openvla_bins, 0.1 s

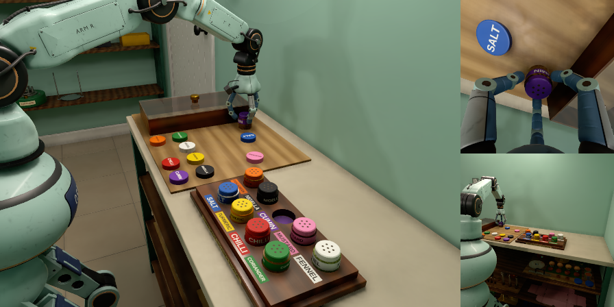R 53 -128 1175, 0 88 48, -33 -45 83, 51, tips 0 -33 146, 30 17 146, -30 17 146. Base. Camera 494, 0 -88 -47

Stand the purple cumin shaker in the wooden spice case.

128 128 128 128 128 128 53 128 126 127 129 128 126 127 129 126 128 128 128
